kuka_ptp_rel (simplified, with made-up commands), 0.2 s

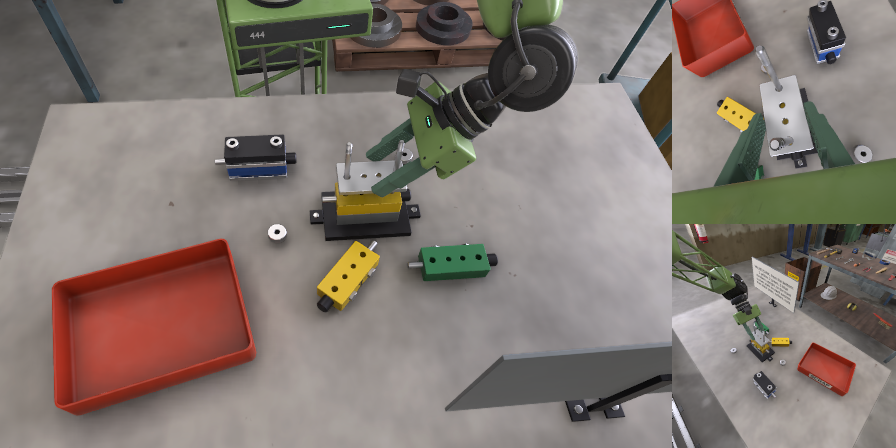R joints -15 35 99 -41 70 -45, 812 48 108, -8 -66 -74, -99 12 0, 51. Torso joints 631. Base. Camera 1205 -108 638, -52 13 -85, 21 98 3

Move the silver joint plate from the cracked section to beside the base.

PTP_REL {A1 -0.01, A2 -1.35, A3 -1.25, A4 0.58, A5 1.97, A6 -1.79}
GRIP(41.5)
